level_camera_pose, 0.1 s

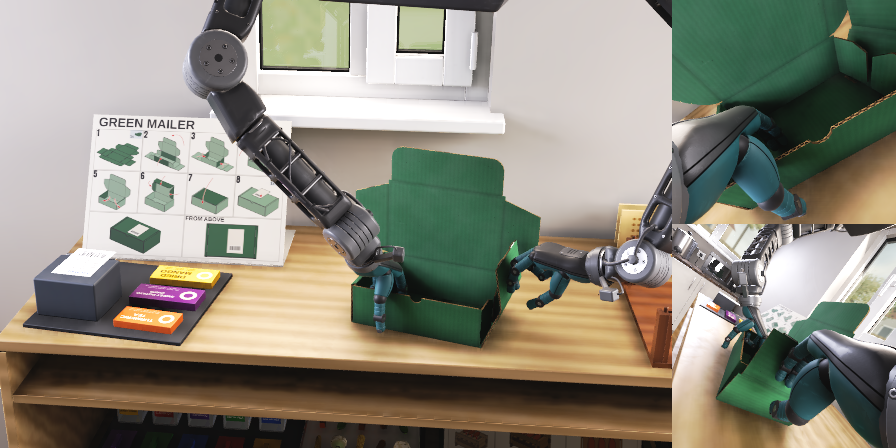R 329 774 1560, -44 84 33, -67 -55 49, 26, tips 15 26 124, 24 67 126, 6 67 125, -10 40 66. L 102 847 1618, 9 99 -8, -39 -3 -92, 73, tips 14 -2 124, 24 -91 126, 6 -90 125, -10 -40 66. Base. Camera 867, 0 38 92, 100 -1 0
R582694640456584533433445549026t500500500i500500500m500500500r500500500 L526712655509599492461497408073t500500500i500500500m500500500r500500500 B500500500

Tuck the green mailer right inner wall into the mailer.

R577693643451579536436439547026t500500501 L525715655508599488460492409079m501489503
